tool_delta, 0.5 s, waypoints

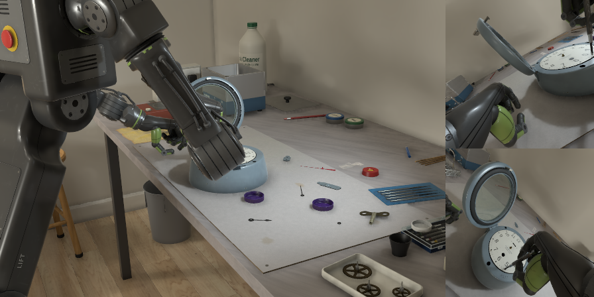R -56 429 1312, 10 99 4, 82 -11 57, 0, tips 17 35 107, 19 53 108, 7 45 63, -10 43 56, -22 41 51. L -151 528 1493, 36 93 -8, -88 31 -37, 3, tips 17 -34 107, 18 -60 107, 6 -43 74, -10 -40 66, -21 -39 59. Base. Camera 554, -1 33 94, 100 4 0

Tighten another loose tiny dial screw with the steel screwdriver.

R503501495498508421500t502513493i503487491r500500500l501500501 L500500500500500500501t500500500i500500500m500500499r500500500l500500500 B500500500
